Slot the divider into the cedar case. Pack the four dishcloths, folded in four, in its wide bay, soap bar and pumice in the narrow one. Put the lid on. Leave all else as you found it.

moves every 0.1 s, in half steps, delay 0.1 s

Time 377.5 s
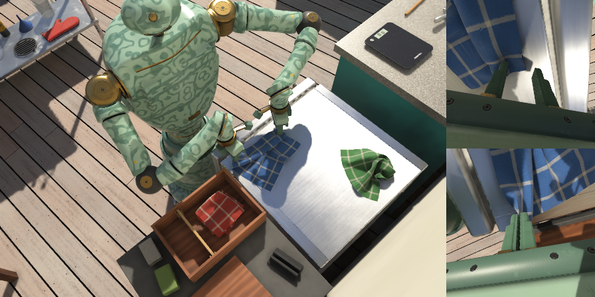C561 R482781395514599494562487423002e414747363 L523790430501600495484505599038e553724497

hold
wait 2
L500500500
L500502500
L500504500
hold
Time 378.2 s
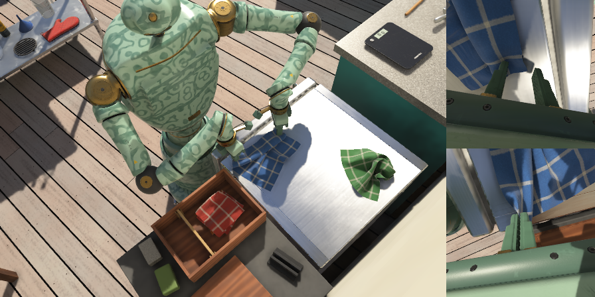C561 R482781395514599494562487423002e414747363 L523790430501600495484505599038e553724498

L498502500
L498504500
hold
L500502502
L500502502
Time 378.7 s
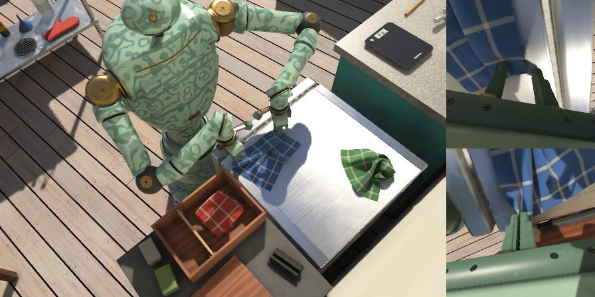C561 R482781395514599494562487423002e414747363 L523791430500600495484505599038e553725497

L500504500
L500504500
L500504500
hold
hold
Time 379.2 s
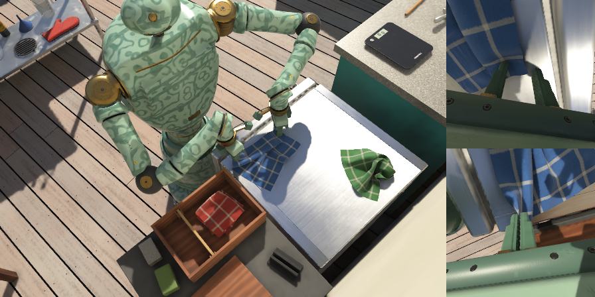C561 R481781395514599494562487423002e414747363 L523792430501600495485505599038e553725498

hold
R498512508 L500484500500496500500
R496522516498500498510 L500468500502490500504
R496514514 L502466498502486500500
R496502506500500500515 L504472494502484500503
R498496502 L506476492502482500500
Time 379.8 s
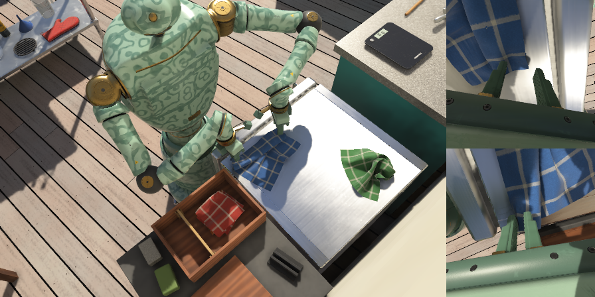C561 R481784397515599493562485423012e414749364 L524787430501600495478505598042e553723497

R500492500500500500507 L506478490502480500500
R502478498500498500500 L510480486502478500500
R504462496502494502508 L516484482502478500505
R508456494504492504500e516468490 L518488478502478502500
R512458490504492504500e516472494 L518490478502478502500
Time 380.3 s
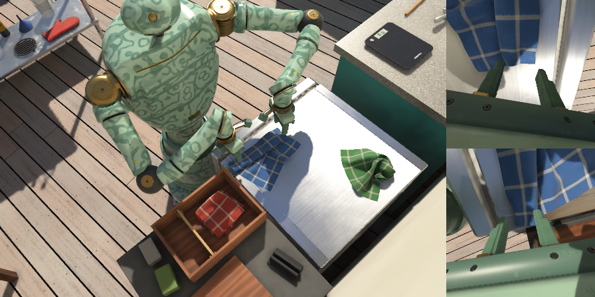C561 R481779397514599494564487424040e416745362 L526781426501600497460503592050e554719494

R524476480504490504500e514488502 L516494480502480500500
R535498467504486502504 L516498482502482500500
R541508461506484502500 L514502482500482500500
R543510459504484502500 L514502484500482500500
R543508461504486502500 L514502484500484500500
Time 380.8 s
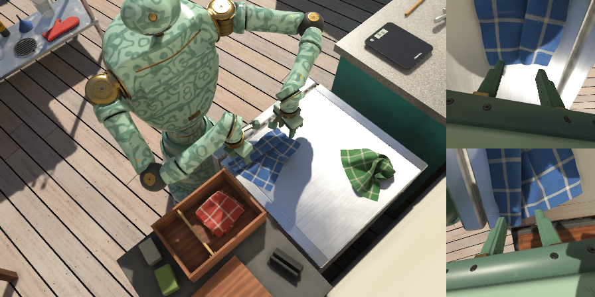C561 R489775390511599500572493431044e420743364 L531781421501600499444501583050e554718489

R543508461504486502503e528506523 L514500484500484500500
R543508461504484502500e532504525 L514500482500484500500
R543510461504484502500e535498527 L514502482500484500500
R543508459502484502500e537490527 L514502482502484500500
R541510461502484502500 L514504484502484500500
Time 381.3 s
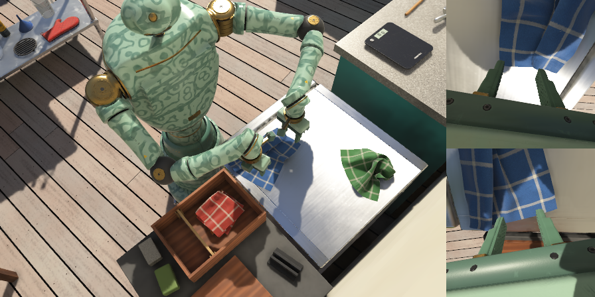C561 R499777381507600506581498441047e428744370 L535781417500600500433500574050e553718485

R531526471502488500500 L510516488500488500500
R522540482500494498503 L508530490498490500500
R516548488498496498500 L506536492498492500500
R516546490498496498500 L506534492500494500500
R510530494 L502522496
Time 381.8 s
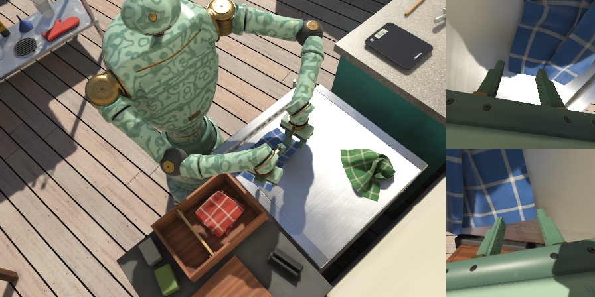C561 R508785372505599510587500450050e435743376 L538787413500600500424500565050e552721482

hold
R498498500498500500500
hold
L500498500
R500500502
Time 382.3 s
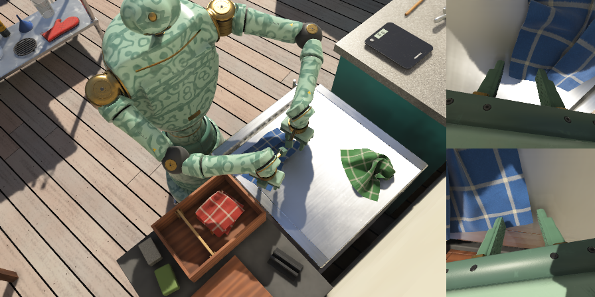C561 R509789372505599509587500452050e436743378 L538790412500600500423500564050e551722481

R500502502 L500500500
R500504502 L498502500
R500506500 L498504500
R500506500 L500506500
R500504502
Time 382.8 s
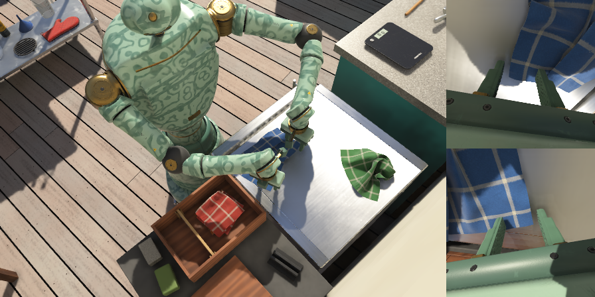C561 R509790372505599509587500451050e436743378 L538790412500600500423500564050e551722481

R500504502 L500504502
R498504502 L498504502
R498504500 L498506502
R500504500 L498504500
R500504502 L500504500
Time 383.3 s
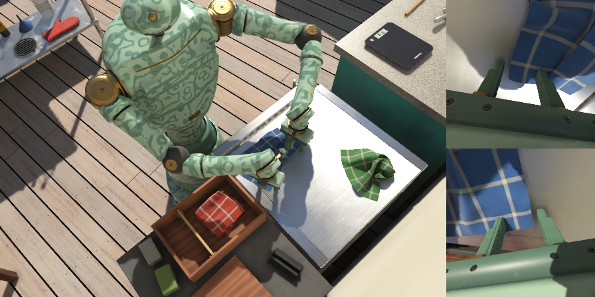C561 R509792372505599509587500451050e436744378 L538792412500600500423500564050e551723481

R500506502
L500504502
hold
hold
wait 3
R500504500500500498487 L500504500500500500487
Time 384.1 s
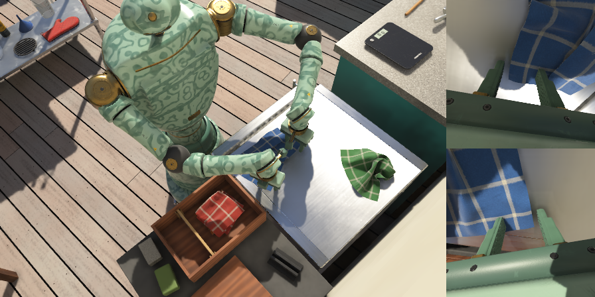C561 R510792372505600509588500452050e436744379 L538792412500600500423500564050e551723481

hold
hold
hold
R500506500500502500490 L502504500498500498490
R500506498500502500490 L502504502498500498490
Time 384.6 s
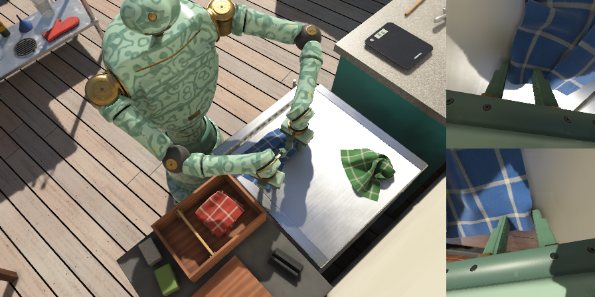C561 R510792372505599509588500452028e436744379 L538792412500600501423499564028e551723481

R500504498500500500496 L502504502500500500497
hold
R500506500
hold
R500504500500500498490 L500504500500500498490
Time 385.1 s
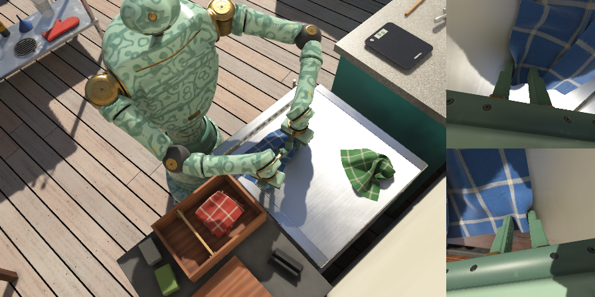C561 R510792372505600509587500451024e436744379 L538792412500600500423499564025e551723481

L500504500500500498490
R500506498500500500497 L500506500500500500497
L500504500
hold
hold
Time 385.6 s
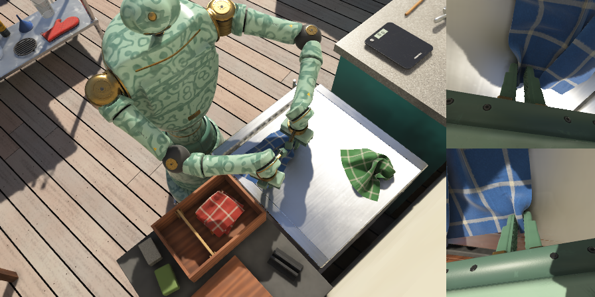C561 R510792372505599509588500452012e436744379 L538792412500600501423500564012e551723481

R498504500500500500494 L502504500500500500494
R498504500500500500494 L502504500498500500494
R500506498500502500495
R500506498500502500495
hold
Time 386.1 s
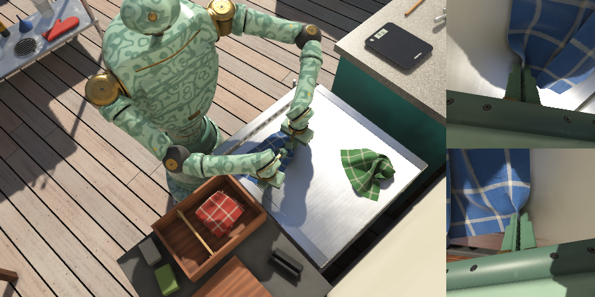C561 R510792372505599509587500451003e436744379 L538792412500600500423500564003e551723481

hold
L500506500
hold
hold
L500504500
hold
hold
R498504500
hold
hold
R500506500
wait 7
L500506500
R498504498
L500504502
R500506500
hold
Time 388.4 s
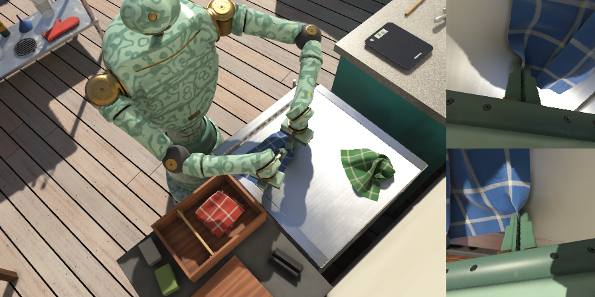C561 R510792372505599509587500451003e436744379 L538792412500600500423500564003e551723481

hold
hold
hold
L500506500
hold
L500504500
hold
hold
hold
R500504500
hold
hold
R498506500
hold
hold
hold
L500506500
hold
L500504500
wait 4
R500504500
hold
R500506500
hold
hold
R500500500 L500500500
hold
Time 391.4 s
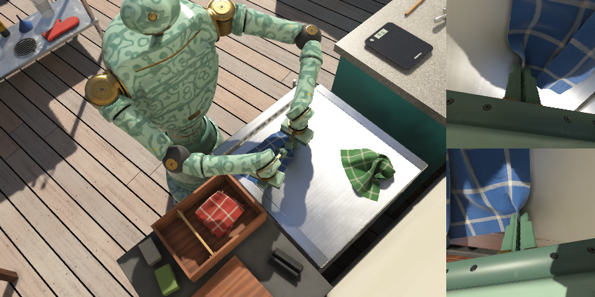C561 R510792372505600509587500451003e436744379 L538792412500600500423500564003e551723481

hold
hold
R500500500500500500507 L500500500500500500506
hold
hold
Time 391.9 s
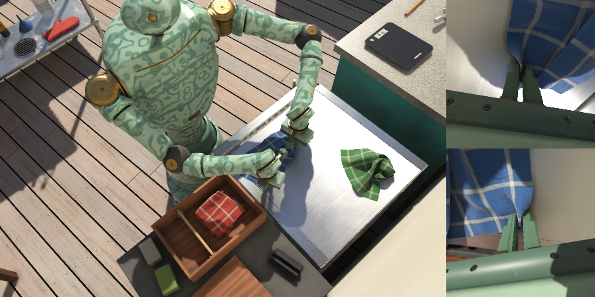C561 R510792372505599509587500451009e436744379 L538792412500600500423500564008e551723481

R498500500500500500495 L500500500500500500495
R498500500500500500495
hold
hold
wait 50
R492480504498506498500 L498480502498502498500
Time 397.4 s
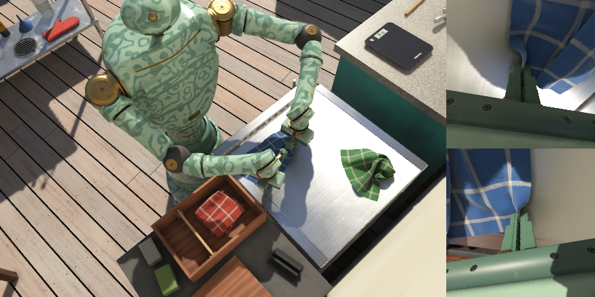C561 R510792372505600509587500451003e436744379 L538792412500600500423500564003e551723481

R484458508498510496500 L500458504498504496500
R478446512496512496500 L500444504498504496500
R478444512496514498500 L498442502498504496500
R480444514498514498500 L496444504498506496500
R480444516498512498500 L494446508498506498500
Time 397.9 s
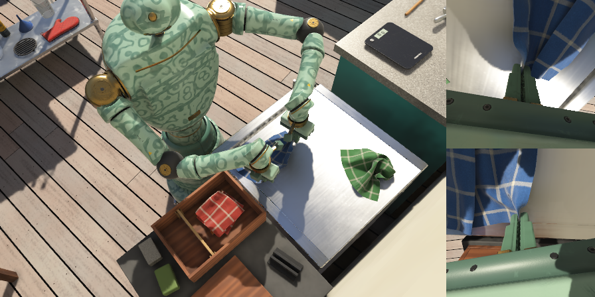C561 R505780374508600505582496443003e431744374 L538780412503600498426504567003e552718483

R478446518496512500500 L492448510498506498500
R478446520496512500500 L492446510498506498500
R478448518496510500500 L494446510498506498500
R478448516498510500500 L492448508498506498500
R478446518498512500500 L492448510498506498500
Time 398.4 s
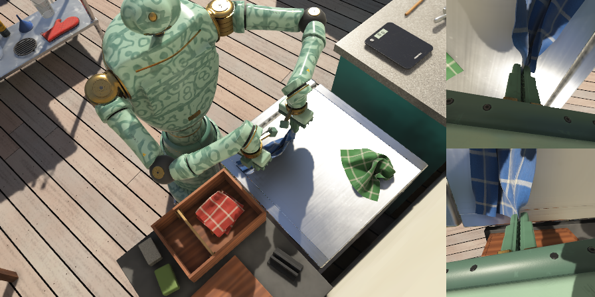C561 R500766379510599500575492435003e428738367 L537766415505600495430507571003e554710486

R478446518496512500500 L492448510498506496500
R478448520496510500500 L490450514496504496500
R480452522496508500500 L486452518496504496500
R480452522494508500500e500454488 L486452520496506496500
R478452522494508500500 L486454520496506496500
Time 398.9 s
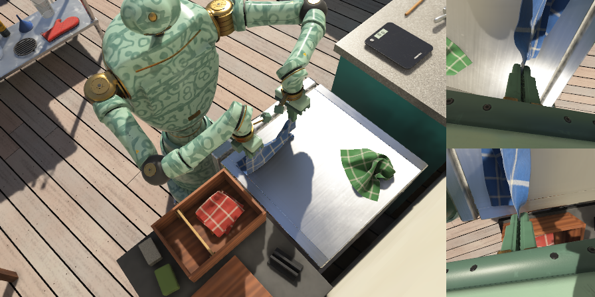C561 R495753384511599495569489428003e427725361 L534753418508599492433511574003e554703490

R478454522494508498500 L484454518496504498500
R478454522494508498500 L484452518496504498500
R478454522494506500500 L486452518498504496500
R478452522494506500500 L486454520498504496500
R476452524494504498500 L482454524496504496500
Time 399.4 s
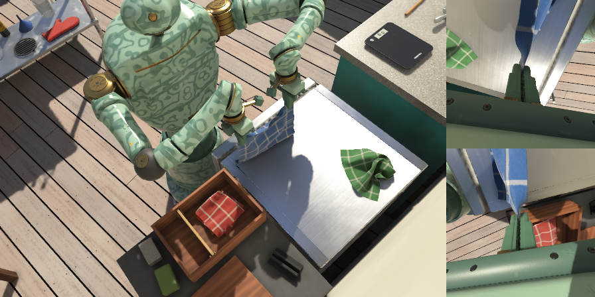C561 R489740390512599488563483424003e426710358 L530740423511599488437516576003e554696495

R477454528496502496500 L477454528494502496500
R475454530496500496500e498454504 L475452532496500496500
R475454530496500498500e498452506 L477452532496500496500
R475454530496500498500e494448506 L477454530496500496500
R477456528496500496500e494446510 L479456528496500496500
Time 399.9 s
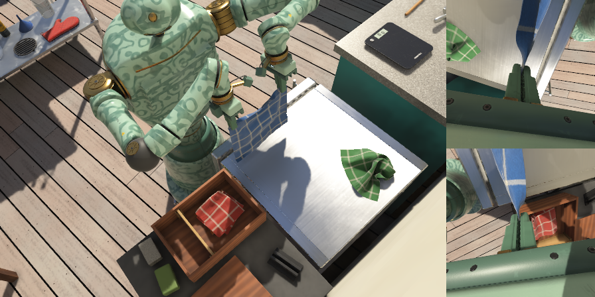C561 R483728397514598483562478424003e425696359 L524728431514597483439522576003e552689501

R484472518e496470506 L486472518
R494490506
L500500500
hold
hold
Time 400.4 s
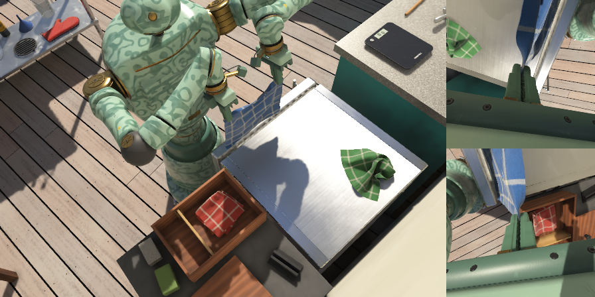C561 R480723400516597482561476425003e424689360 L522723434515597482439524575003e551685504

hold
hold
hold
hold
hold
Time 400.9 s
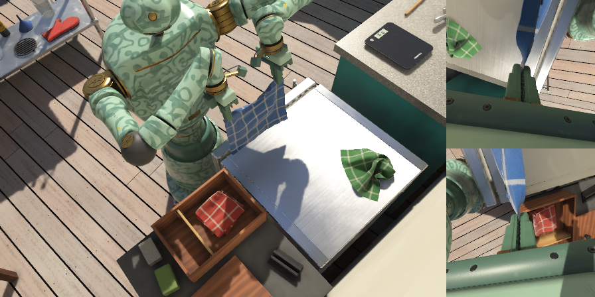C561 R480723400516597482561476425003e424689360 L522723434515597481439524575003e551685504

hold
hold
hold
hold
hold
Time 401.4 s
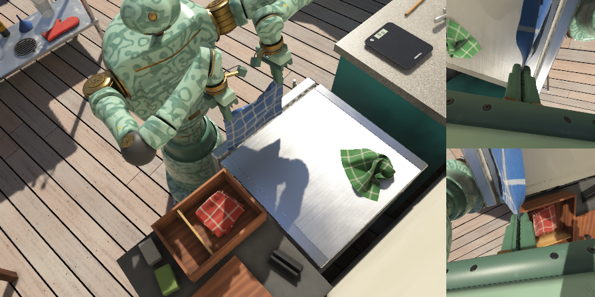C561 R480723400516597482561476425003e424689360 L522723434515597481439524575003e551685504

hold
hold
hold
hold
hold
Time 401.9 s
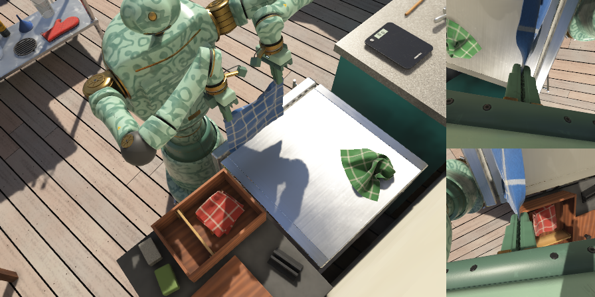C561 R480723400516597482561476425003e424689360 L522723434515597481439524575003e551685504

hold
hold
hold
hold
hold
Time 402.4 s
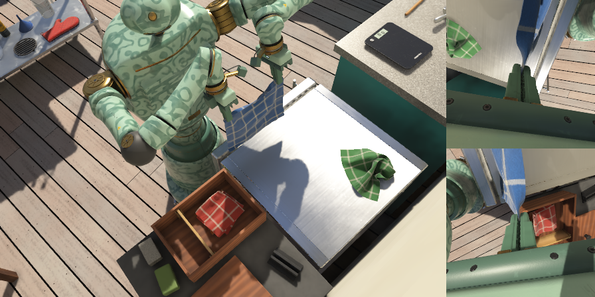C561 R480723400516597482561476425003e424689360 L522723434515597481439524575003e551685504

hold
R500510500496502498500 L500512500496500498500
R500522500492502496500 L500524500494500496500
R502528502492500496500 L500528502492500494500
R504528500494500496500 L502528500492500494500
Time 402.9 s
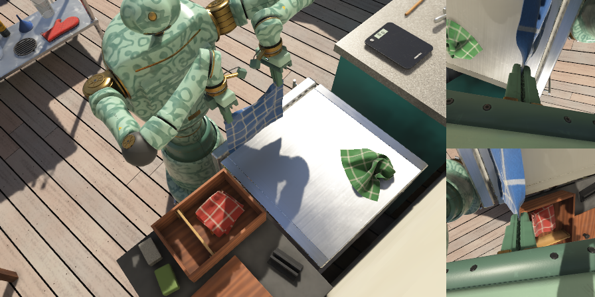C561 R481726400517596478560472425003e424690360 L522726434517596479439527575003e552687504

R510530490496500496500 L510530488
R518532478 L518532476
R521532472e504548494 L521532472
R523532470e504548496 L523532472
R523532472e504548498 L523532470
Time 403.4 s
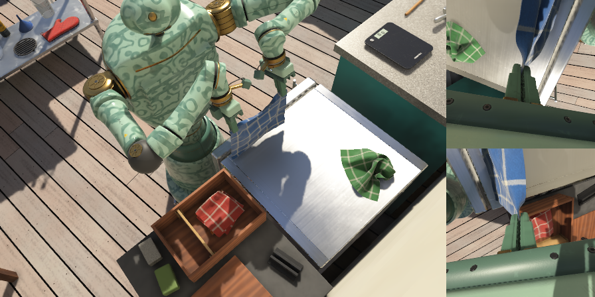C561 R485735395519595476560469426003e426699359 L526735429519595476440530574003e553693503

R525532470 L523532470
R525534468 L525534468
R525532468 L525534468
R525532468 L525532468
R527532467e504550508 L525532468
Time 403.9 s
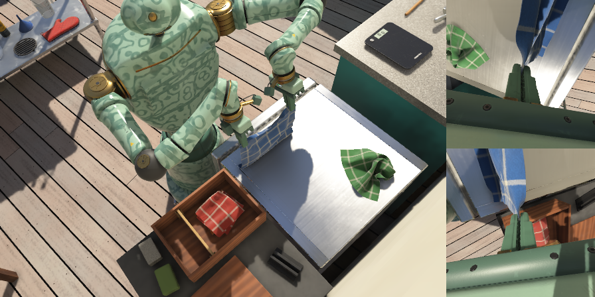C561 R492744387519595476560470426003e426712359 L533744421519595476440530574003e554699498

R527532467e504552510 L525532468
R525532470e504548512 L525532468
R525534470 L525532468
R525534468 L525534470
R525532468 L523534470
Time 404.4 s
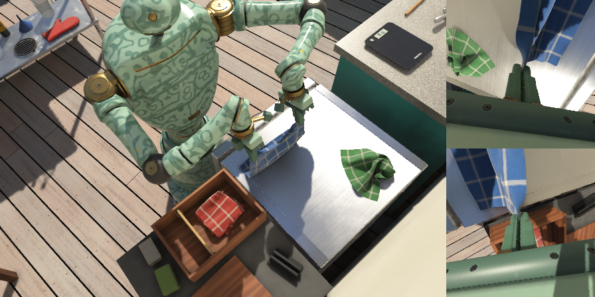C561 R499754378519595476560470426003e427724361 L540753412519595477440530574003e554706492

R525532468 L523532468
R523530472500500500500 L521530470500500500500
R521528474502500500500 L521528474502500502500
R520526478502500500500 L520526476502500502500
R520526476502500502500e512520518 L520526476502500502500
